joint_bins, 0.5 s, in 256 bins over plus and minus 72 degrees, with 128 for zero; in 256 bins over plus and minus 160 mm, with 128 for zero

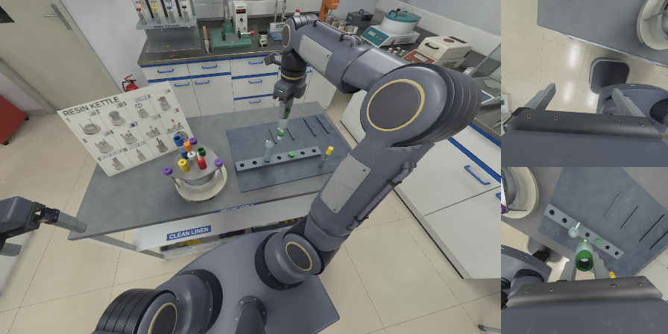R joints -15 13 -20 78 -16 88 -34, 445 -319 291, 0 0 -100, 49 -87 0, 28. L joints -22 -19 -20 106 -26 93 2, 271 340 286, 0 0 -100, 0 -100 0, 110. Torso joints 486. Base. Head -22 55. Camera 38 -27 659, 53 -21 -82, -37 -93 0

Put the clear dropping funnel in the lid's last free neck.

111 140 135 119 130 134 165 0 128 128 128 128 128 128 128 255 128 128 128 128 128 128
